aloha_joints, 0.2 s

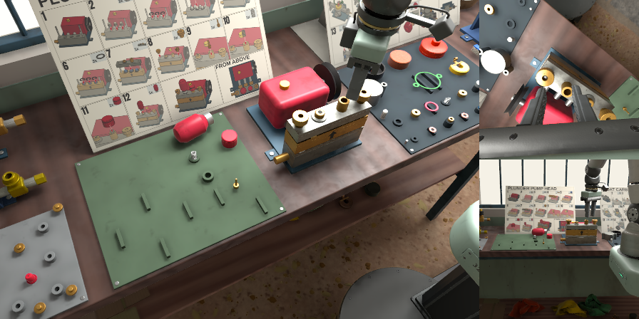R joints 61 9 -9 126 3 45 -23, 170 -355 156, 1 -1 -100, 76 65 0, 36. Torso joints 531. Camera 587 5 621, -28 -53 -80, -89 45 1
[1.071, 0.153, -0.164, 2.201, 0.044, 0.782, -0.407, 0.33, 0.531]

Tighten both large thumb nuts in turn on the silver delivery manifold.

[1.115, 0.156, -0.151, 2.226, 0.035, 0.752, -0.702, 0.33, 0.531]
